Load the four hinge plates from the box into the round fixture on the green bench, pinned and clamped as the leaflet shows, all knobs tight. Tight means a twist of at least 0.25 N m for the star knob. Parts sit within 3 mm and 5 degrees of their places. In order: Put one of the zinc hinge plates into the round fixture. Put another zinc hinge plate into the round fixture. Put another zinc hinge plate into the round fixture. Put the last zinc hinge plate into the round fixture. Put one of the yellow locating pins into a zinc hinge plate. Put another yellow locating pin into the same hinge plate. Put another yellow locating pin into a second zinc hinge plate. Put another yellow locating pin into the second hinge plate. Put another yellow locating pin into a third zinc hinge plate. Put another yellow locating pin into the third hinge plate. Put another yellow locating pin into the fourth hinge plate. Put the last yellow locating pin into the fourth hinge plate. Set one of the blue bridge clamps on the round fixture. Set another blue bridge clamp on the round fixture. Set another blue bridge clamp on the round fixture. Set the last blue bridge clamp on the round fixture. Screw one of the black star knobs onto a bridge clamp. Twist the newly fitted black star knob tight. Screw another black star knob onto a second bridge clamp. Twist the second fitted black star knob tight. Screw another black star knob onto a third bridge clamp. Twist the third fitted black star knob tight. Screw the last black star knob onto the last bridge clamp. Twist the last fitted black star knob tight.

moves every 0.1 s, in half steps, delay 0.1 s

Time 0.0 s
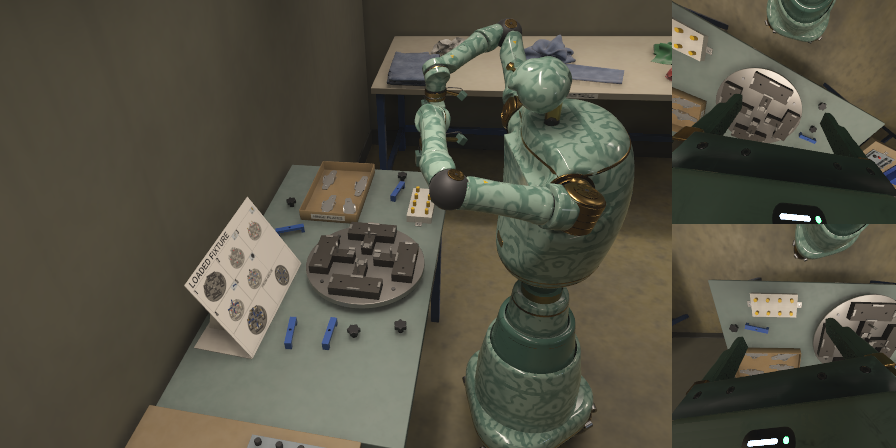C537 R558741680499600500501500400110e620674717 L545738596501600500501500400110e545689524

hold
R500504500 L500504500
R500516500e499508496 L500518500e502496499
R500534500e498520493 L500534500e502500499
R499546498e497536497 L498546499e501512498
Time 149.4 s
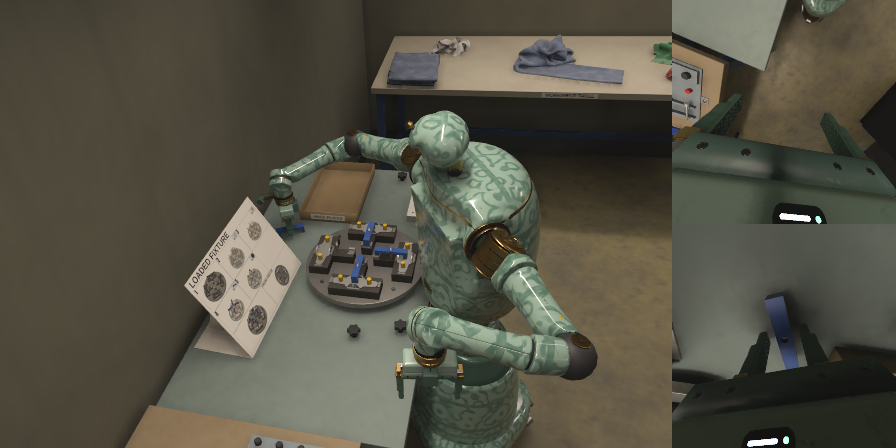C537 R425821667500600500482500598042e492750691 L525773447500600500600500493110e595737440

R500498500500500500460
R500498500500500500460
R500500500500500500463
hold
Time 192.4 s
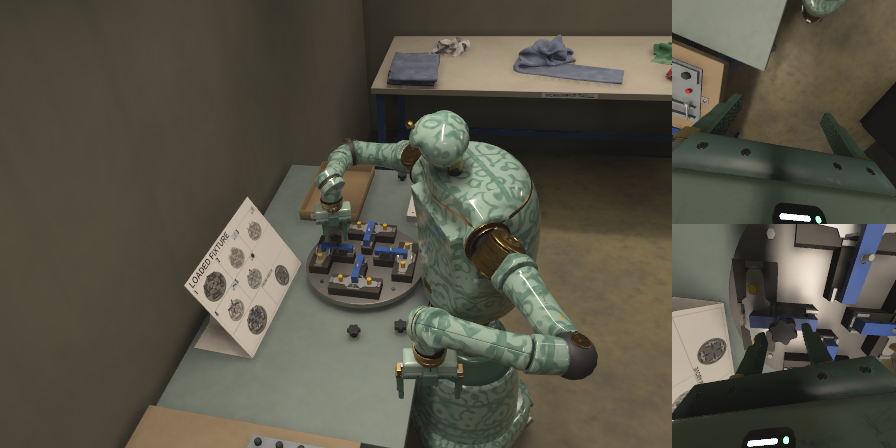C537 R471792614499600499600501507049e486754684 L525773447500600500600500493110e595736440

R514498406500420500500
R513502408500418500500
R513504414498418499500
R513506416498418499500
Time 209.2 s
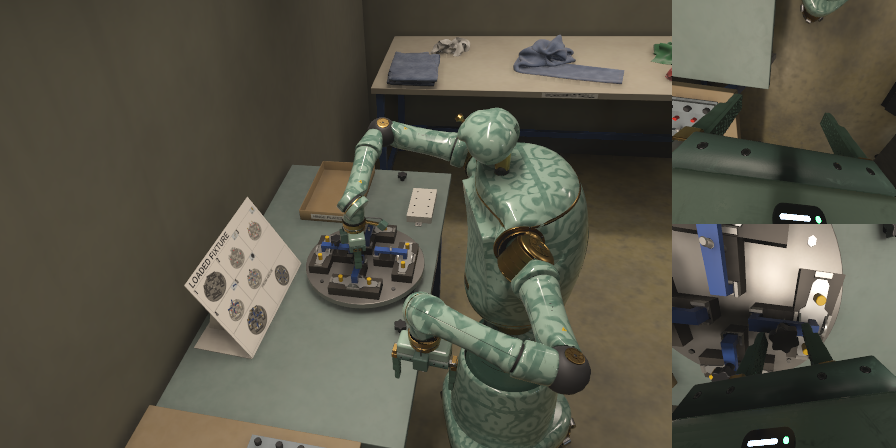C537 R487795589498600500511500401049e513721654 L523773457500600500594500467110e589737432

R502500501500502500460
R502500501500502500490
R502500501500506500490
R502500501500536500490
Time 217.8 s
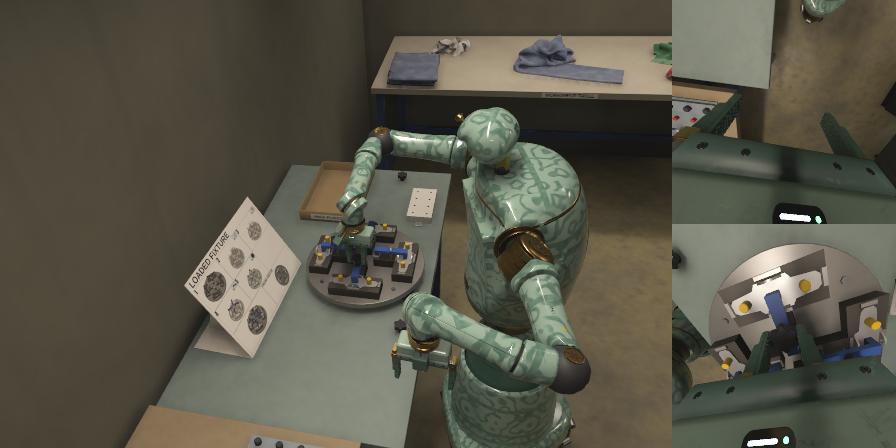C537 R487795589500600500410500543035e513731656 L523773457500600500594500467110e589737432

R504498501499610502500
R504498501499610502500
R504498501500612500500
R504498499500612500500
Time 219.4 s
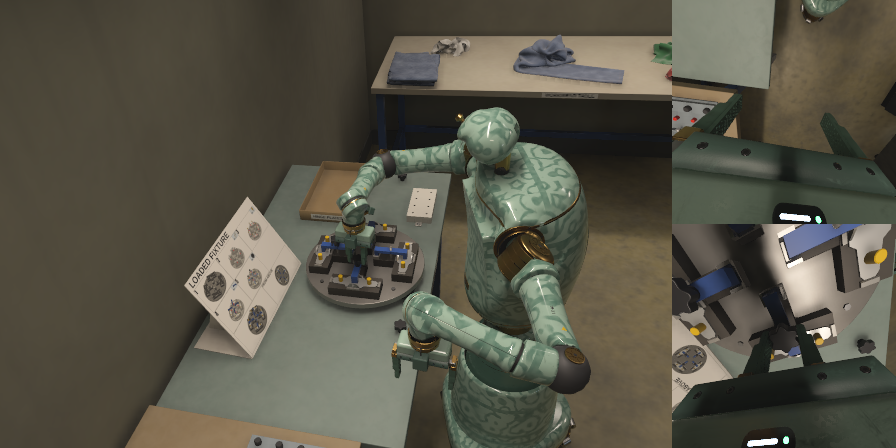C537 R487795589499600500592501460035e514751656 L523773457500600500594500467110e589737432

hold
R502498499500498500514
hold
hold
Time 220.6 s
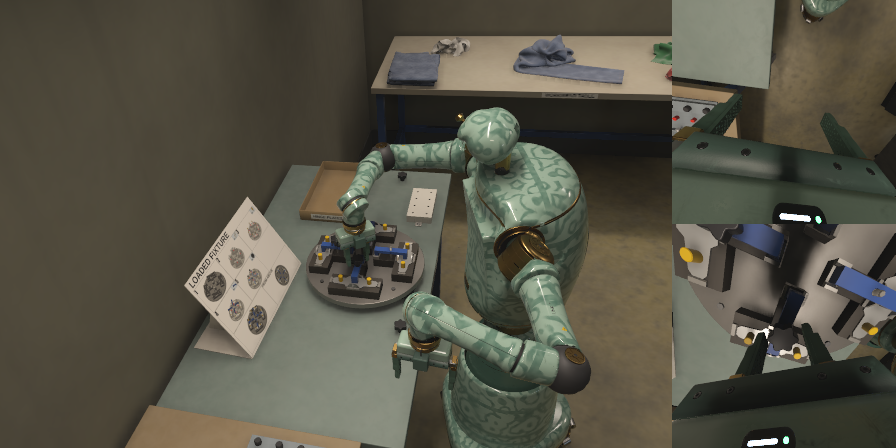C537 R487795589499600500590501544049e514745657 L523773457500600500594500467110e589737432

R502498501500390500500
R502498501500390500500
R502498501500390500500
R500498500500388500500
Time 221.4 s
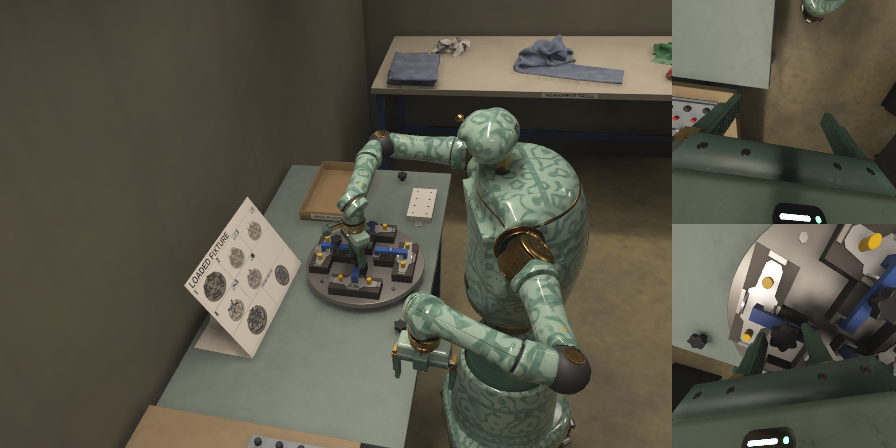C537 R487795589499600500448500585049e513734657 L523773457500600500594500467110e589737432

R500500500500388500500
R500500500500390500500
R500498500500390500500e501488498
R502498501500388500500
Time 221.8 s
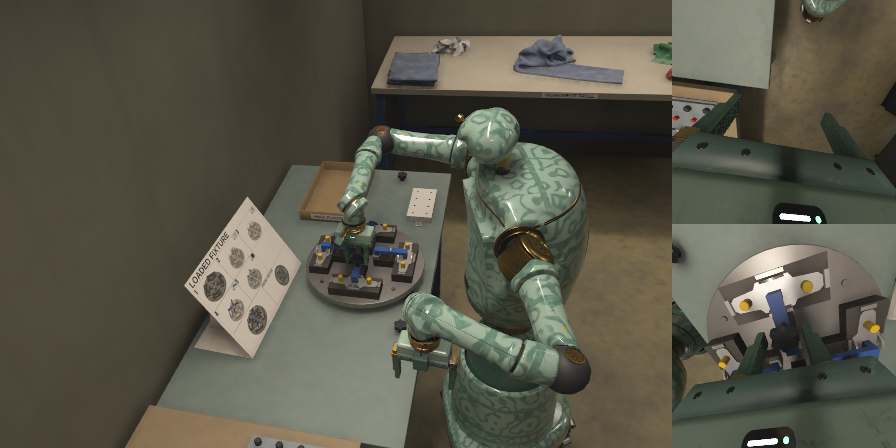C537 R487795589499600500402499519049e513729656 L523773457500600500594500467110e589737432

R501498502500390500500
R500498500500390500500
R500500500500390500500
R500500500500388500500
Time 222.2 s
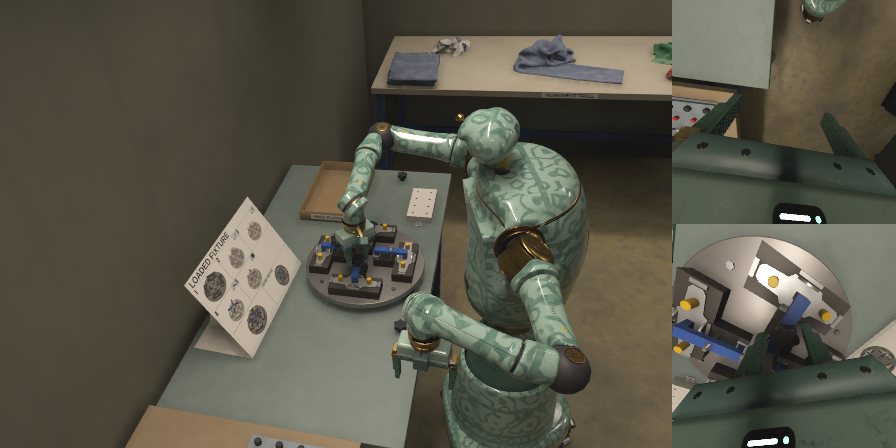C537 R487795589499600500420499440049e513726655 L524773457500600500594500467110e589737432

R502498501500390500500
R502498501502394501500
R500498500502404501500
R500498500500430500500
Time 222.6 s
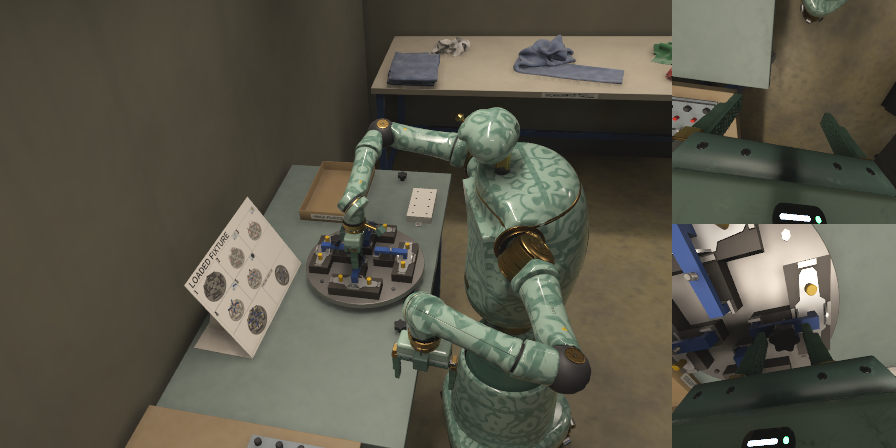C537 R487795589499600500488500401049e513722655 L524773457500600500594500467110e589737432

R500498500500466500500
R502500501
hold
R502500501500502500460
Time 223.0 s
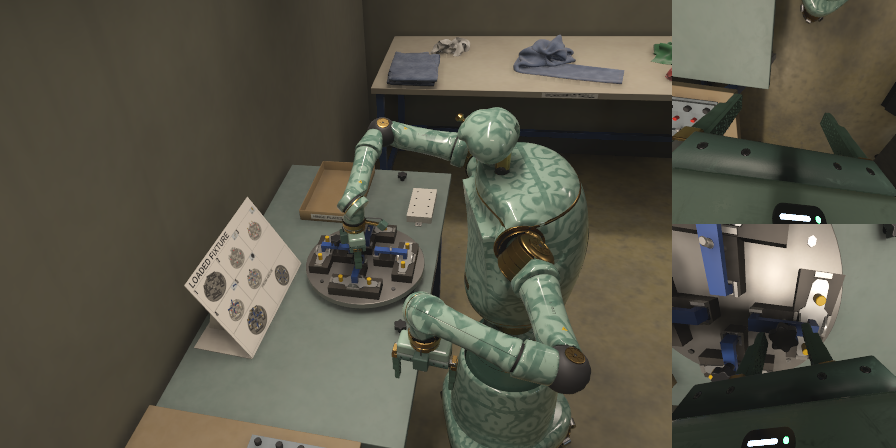C537 R487795589499600500511500401049e513721654 L523773457500600500594500467110e589737432

R500498500500500500460
R500498500500500500465
hold
R500498500500520500500
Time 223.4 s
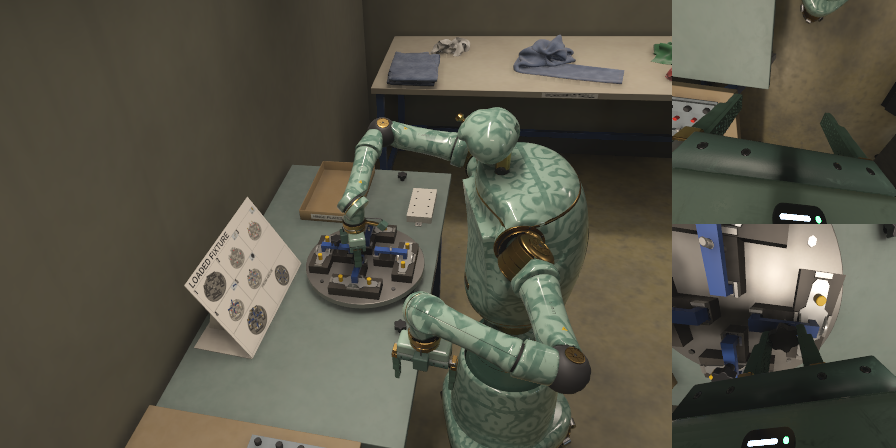C537 R487795589499600500511500401035e513721654 L524773457500600500594500467110e589737432

R500498500498556499500
R500498500498586499500
R500500500498602499500
R500500500498608499500
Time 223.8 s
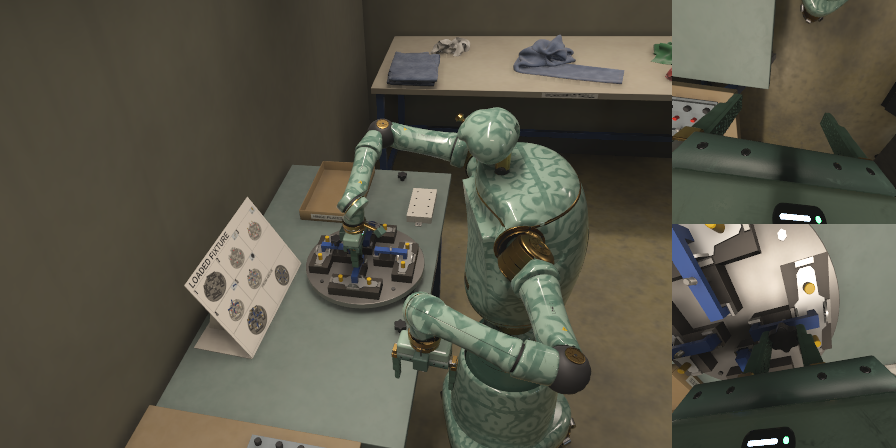C537 R487795589499600500465500406035e513722654 L524773457500600500594500467110e589737432

R502500501498610499500
R502500501498610499500
R502500501499612502500
R502500501499612502500
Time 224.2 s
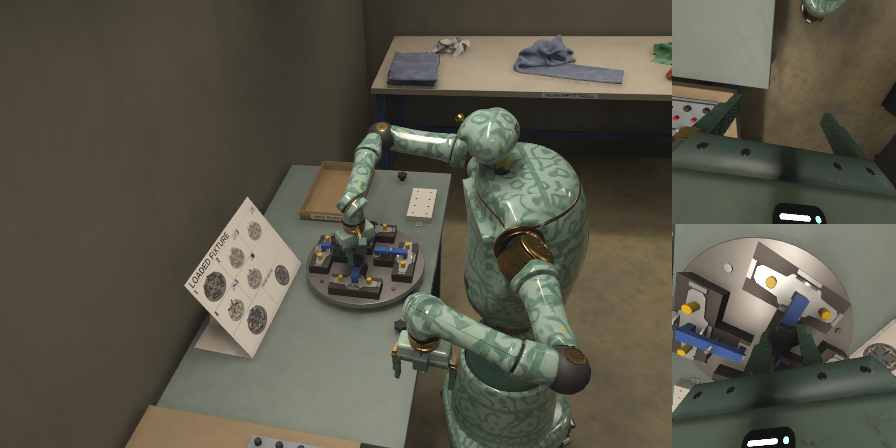C537 R487795589499600501408500462035e513725655 L523773457500600500594500467110e589737432

R502500501499610502500e500526508
R502500501499610502500
R502500501499610502500
R504500501499612502500
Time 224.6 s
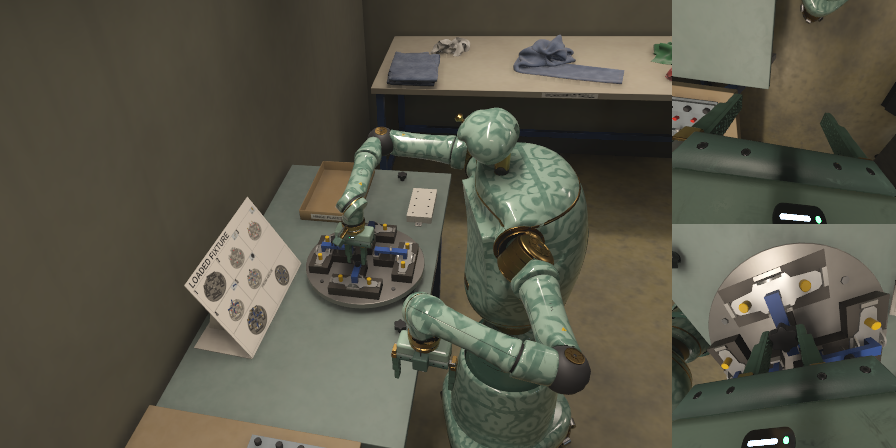C537 R487795589500600500410500543035e513730656 L523773457500600500594500467110e589737432

R504500501499612502500
R504500501499610502500
R504500501499610502500
R504500501499612502500
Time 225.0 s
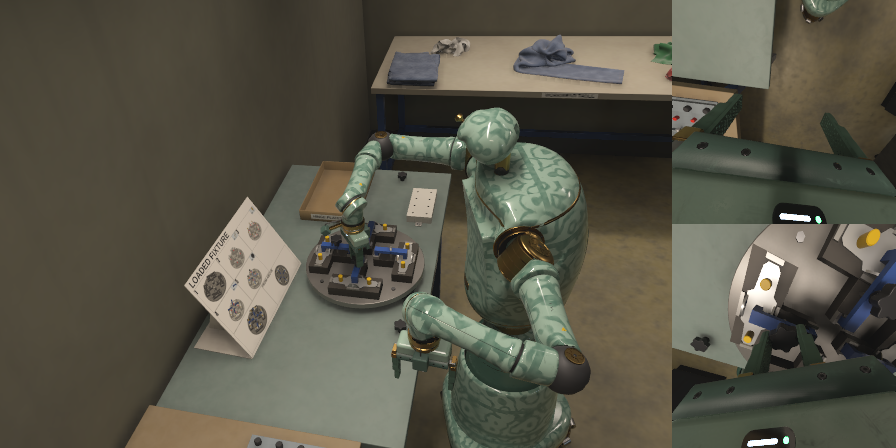C537 R487795589500600500471500596035e513734657 L523773457500600500594500467110e589737432

R504500499499612502500
R504500499500610500500
R504500499500610500500
R504500499500610500500
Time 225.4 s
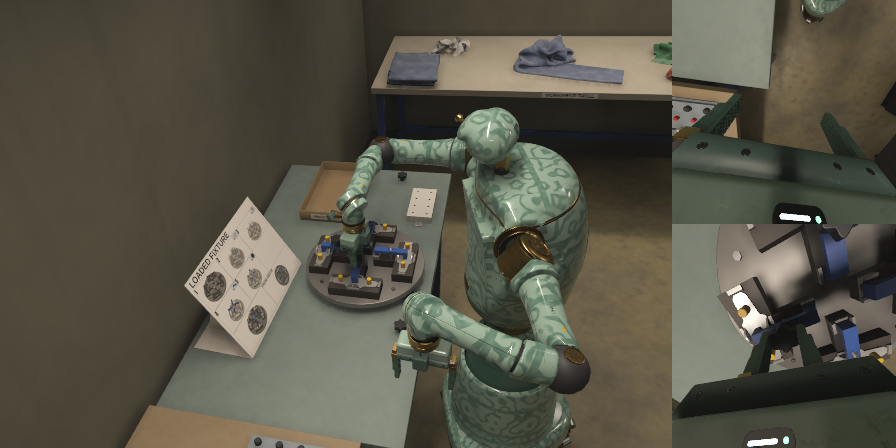C537 R487795589499600499551501586035e513740657 L523773457500600500594500467110e589737432

R504500499500612500500
R504500499500610500500
R505500497500610500500
R503500497500606500500
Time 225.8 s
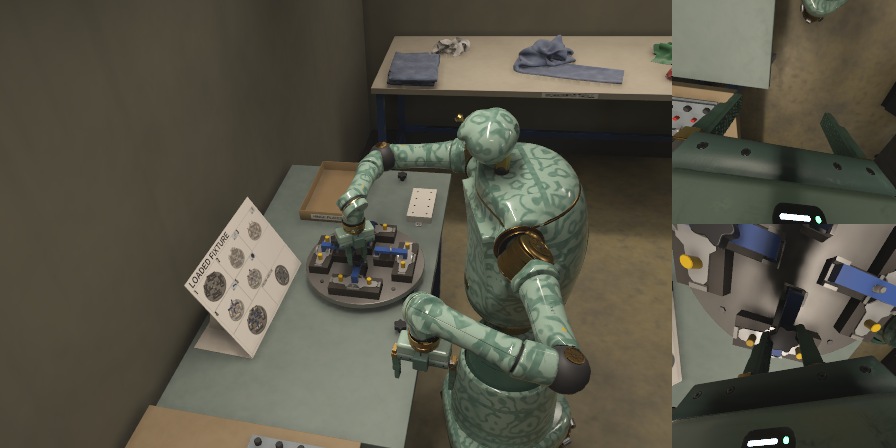C537 R487795589499600499598501520035e514745657 L523773457500600500594500467110e589737432

R503500497500596500500
R503500497500570500500
R502500499500532500500
R502500499500508500500
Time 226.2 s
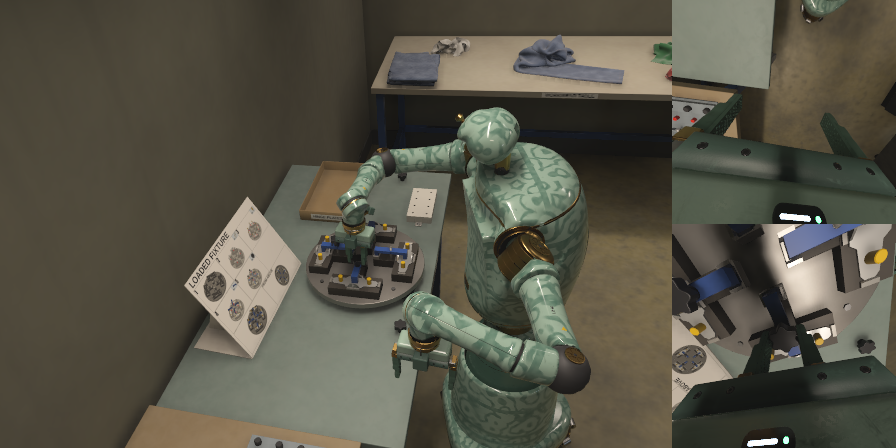C537 R487795589499600500592501460035e514750656 L523773457500600500594500467110e589737432

hold
hold
R503500497500498500514
hold
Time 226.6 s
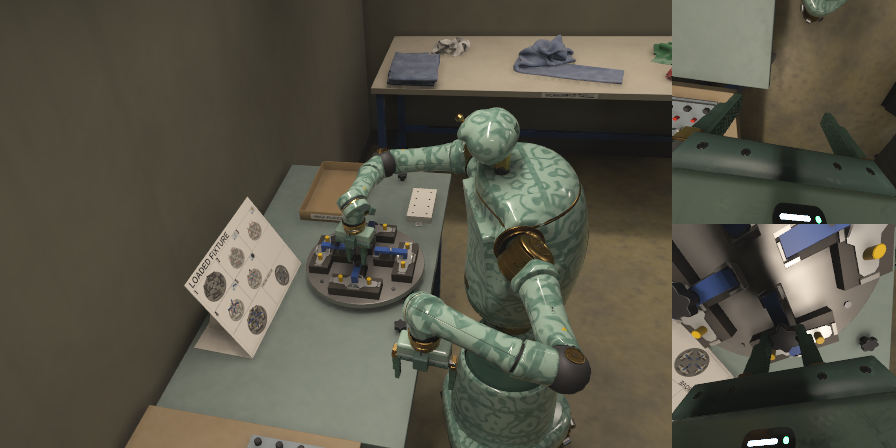C537 R487795589499600500591501459037e514750656 L523773457500600500594500467110e589737432

hold
hold
R499498502500480500500
R499498502500446500500e499492502
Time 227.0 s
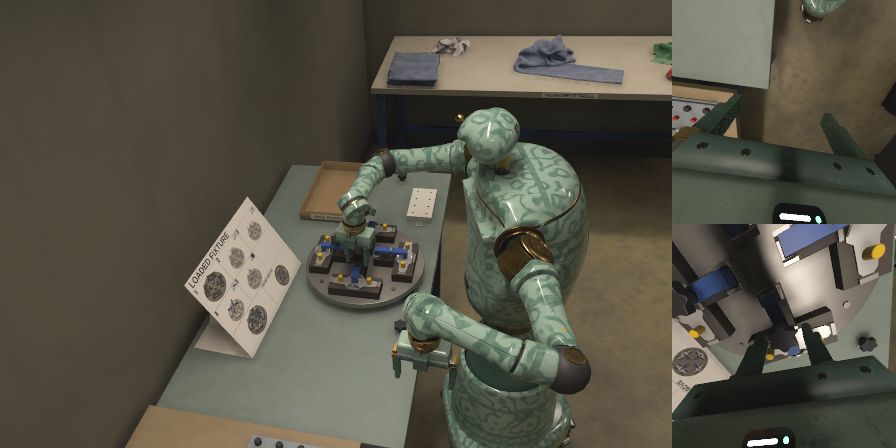C537 R487795589499600500592501461049e514750656 L524773457500600500594500467110e589737432

R502500501500416500500
R502500501500398500500
R500498500500390500500
R500498500500390500500
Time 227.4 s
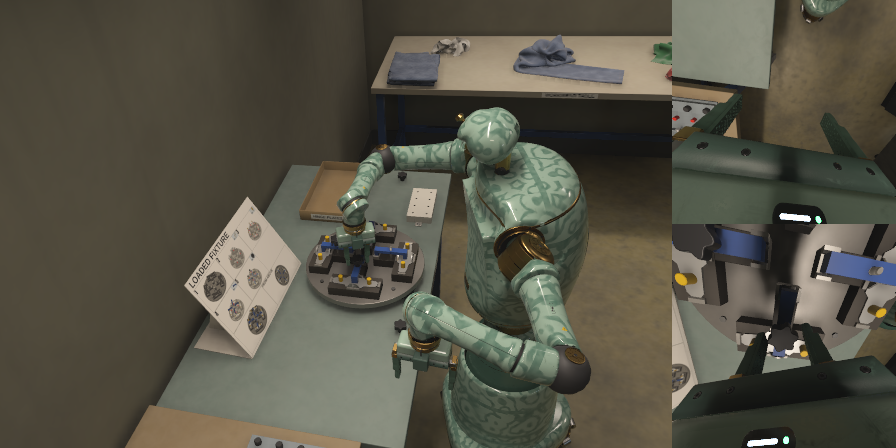C537 R487795589499600500597501525049e514747657 L524773457500600500594500467110e589737432

R502498501500390500500
R502498501500390500500
R500498500500388500500
R500500500500390500500
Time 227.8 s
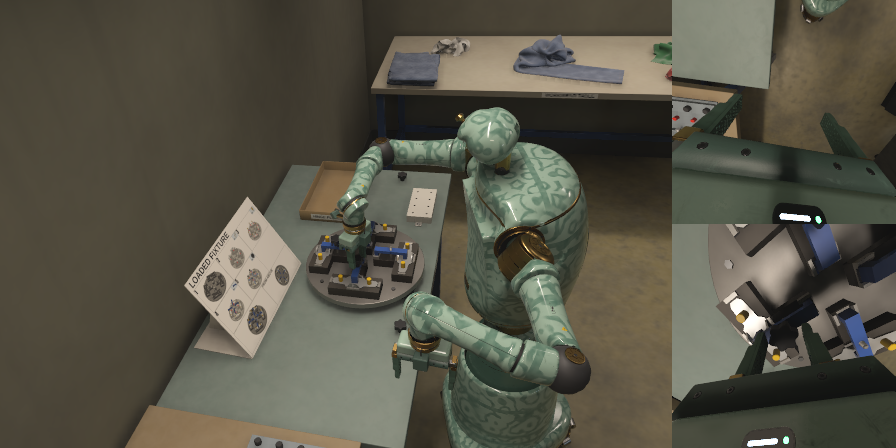C537 R487795589499600500547501588049e513740657 L524773457500600500594500467110e589737432

R501500502500390500500
R501498502500390500500
R500498500500388500500
R500498500500388500500
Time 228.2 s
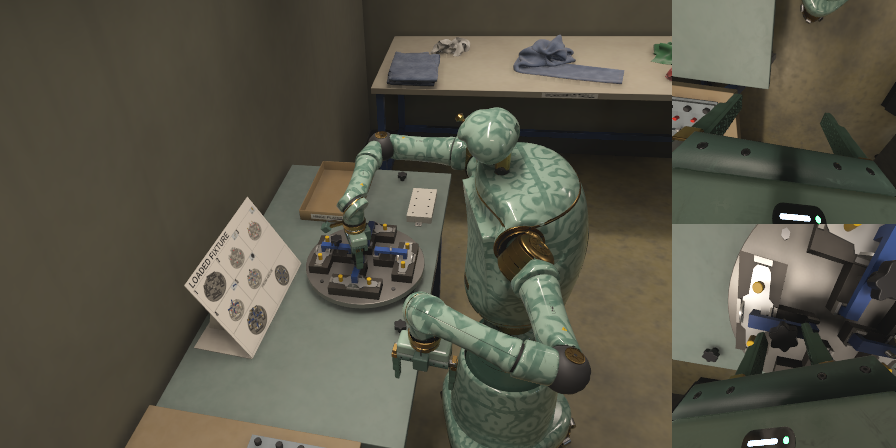C537 R487795589499600500467500594049e513735657 L524773457500600500594500467110e589737432

R500498500500390500500
R502498501500390500500
R502500501500390500500
R500500500500390500500
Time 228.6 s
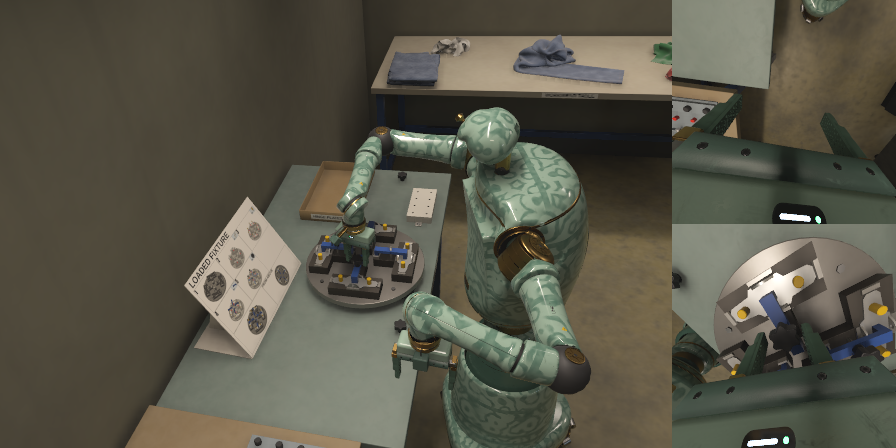C537 R487795589499600500408499539049e513730656 L523773457500600500594500467110e589737432

R500498500500390500500
R500498500500388500500
R502498501500388500500
R502498501500390500500
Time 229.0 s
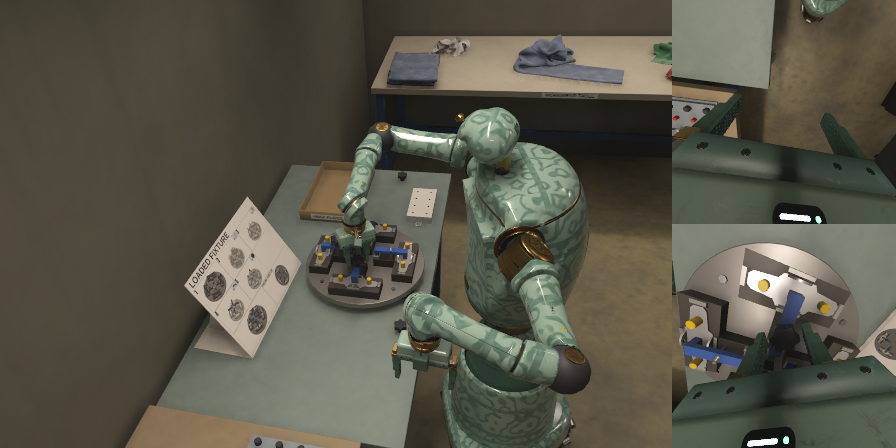C537 R487795589499600500409499458049e513726655 L524773457500600500594500467110e589737432

R499500502500390500500
R500498500502390501500
R500498500502394501500
R502500501500402500500
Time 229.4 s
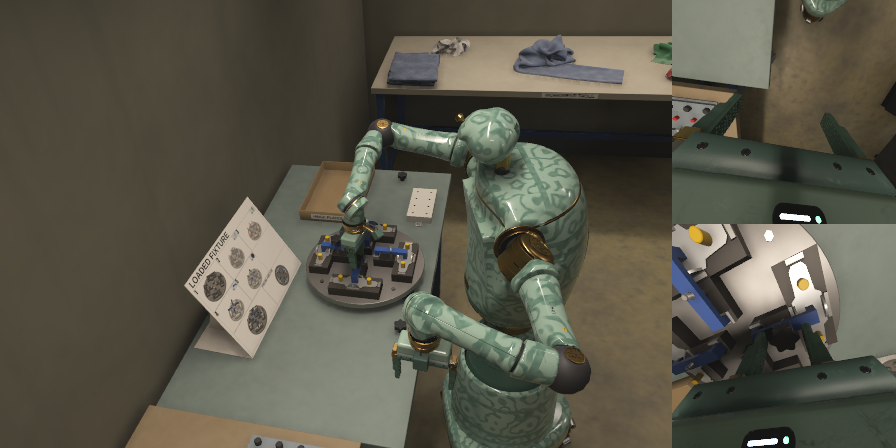C537 R487795589498600500469499405049e513722654 L523773457500600500594500467110e589737432

R500500500500430500500
R500498500500468500500
hold
hold
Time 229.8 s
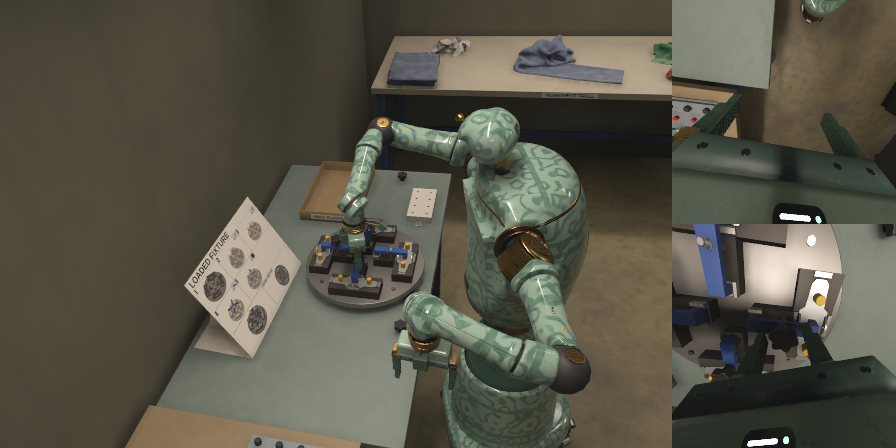C537 R487795589498600500511500401049e513721654 L523773457500600500594500467110e589737432

R501500502500500500460
R502500501500500500460
R502500501500500500460
R500500500500500500490
R500500500500520500490
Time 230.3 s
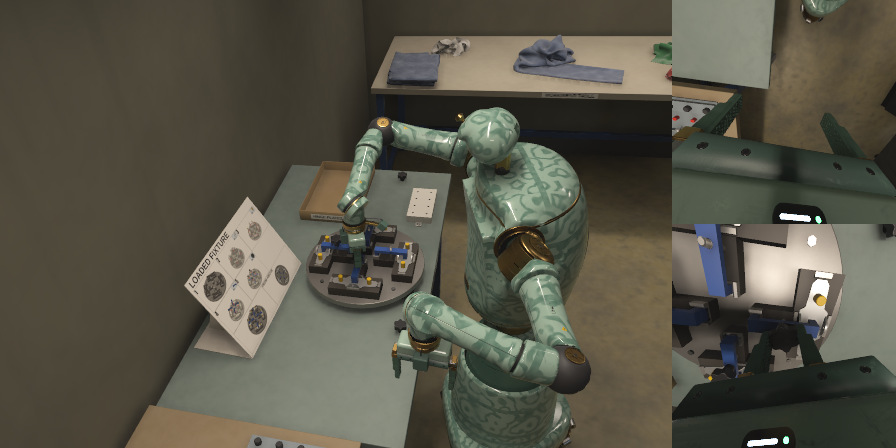C537 R487795589499600499511500401035e513721654 L523773457500600500594500467110e589737432

R500500500500552500490e498514501
R502500501500580500500
R502500501500594500500
R502500501500602500500
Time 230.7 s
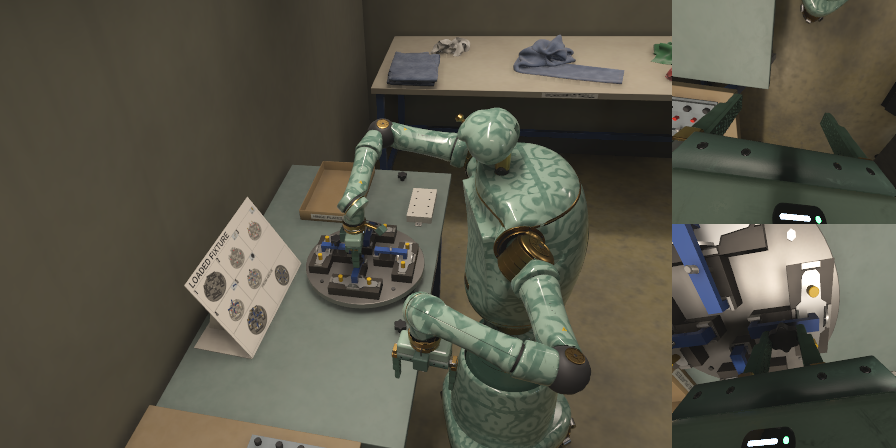C537 R487795589498600500477499403035e513723655 L523773457500600500594500467110e589737432

R502500501500602500500
R502500501500602500500
R502500501500604500500
R502500501498604499500
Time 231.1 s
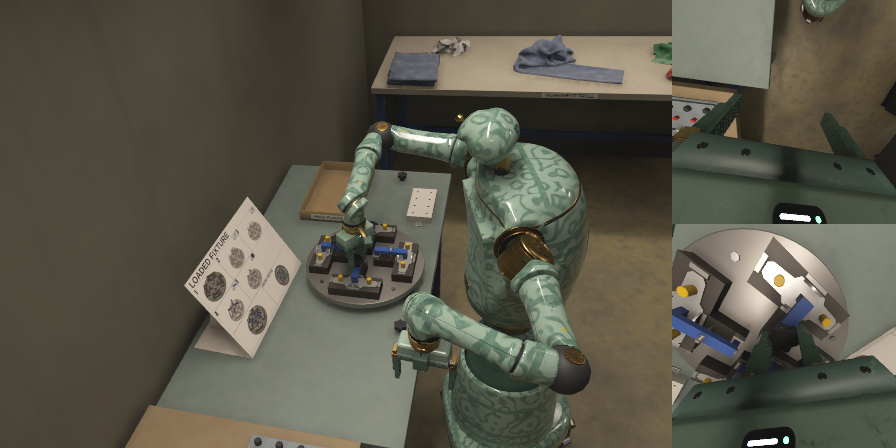C537 R487795589499600500416499446035e513725655 L523773457500600500594500467110e589737432

R502500501498604499500
R502500501498602499500
R502500501498602499500
R502500501500602500500
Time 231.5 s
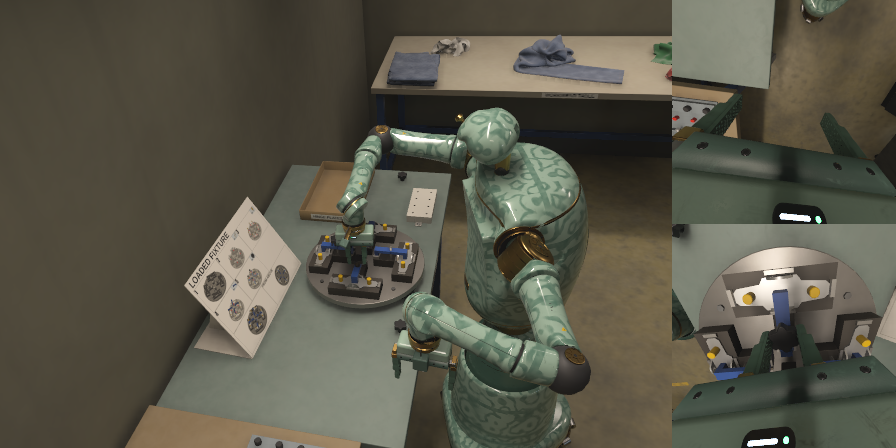C537 R487795589499600500402499520035e513729656 L523773457500600500594500467110e589737432

R504500501499602502500
R504500501499602502500
R504500501499604502500
R504500501499602502500
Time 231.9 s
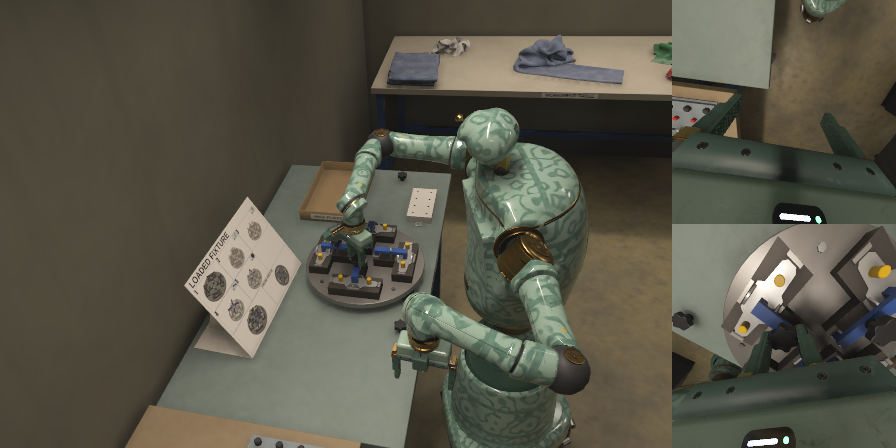C537 R487795589500600500444500583035e513732656 L523773457500600500594500467110e589737432

R504500501499602502500
R504500499499604502500
R504500499500604500500
R504500499500602500500e502532501
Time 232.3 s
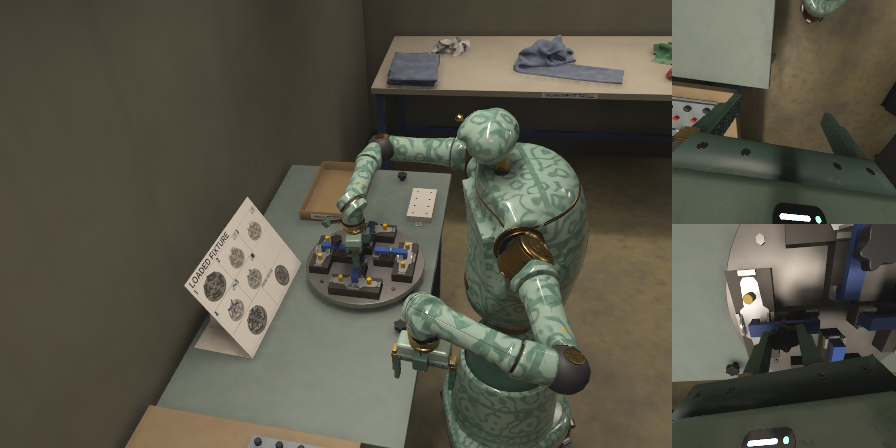C537 R487795589499600500518500598035e513737657 L523773457500600500594500467110e589737432

R504500499500602500500
R504500499500600500500
R504500499500596500500
R504500499500590500500
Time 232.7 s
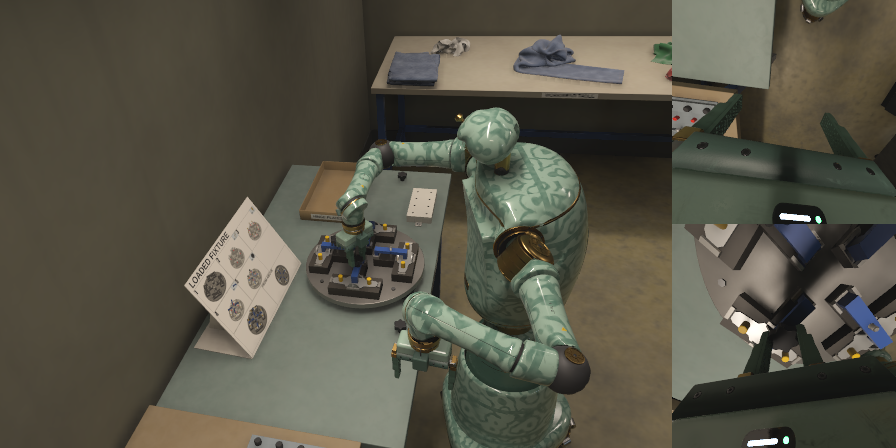C537 R487795589499600500581501559035e513743657 L523773457500600500594500467110e589737432

R502500499500582500500
R502500499500570500500
R502500499500558500500
R502500499500542500500
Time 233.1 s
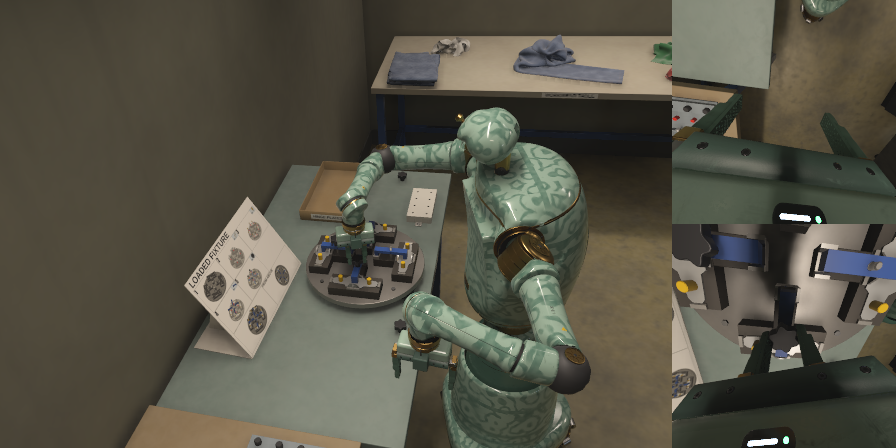C537 R487795589499600500600501503035e514747657 L523773457500600500594500467110e589737432

hold
R502500499500508500500
hold
hold
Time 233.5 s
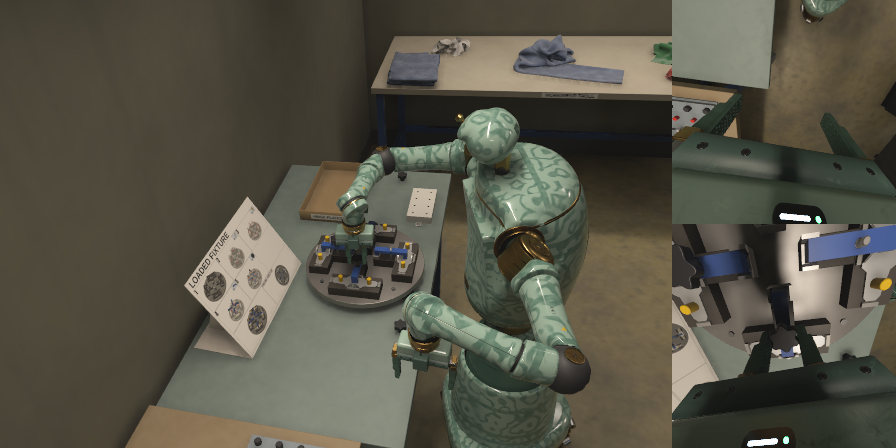C537 R487795589499600500599501486035e514748657 L523773457500600500594500467110e589737432

R502500499500504500515
R502500499500504500513
hold
hold
R502486499499498502500
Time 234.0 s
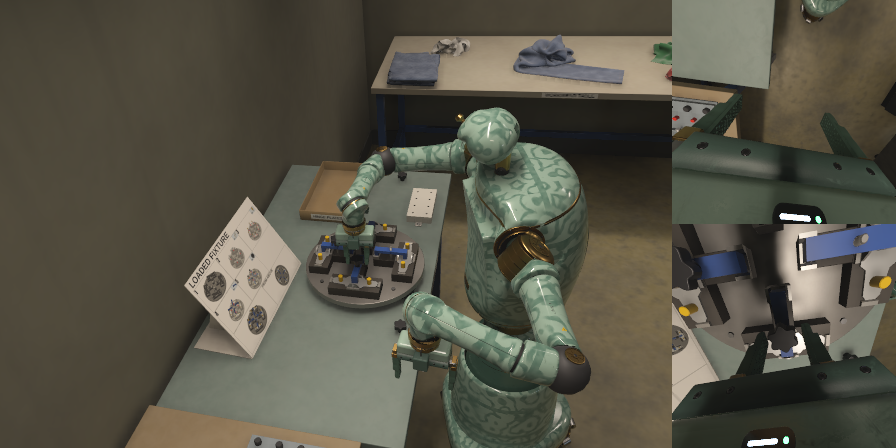C537 R487795589499600500599501485048e514749656 L524773457500600500594500467110e589737432

R503466497498496501500
R513462477494484500500
R533478443490466499500
R547500420486452498500
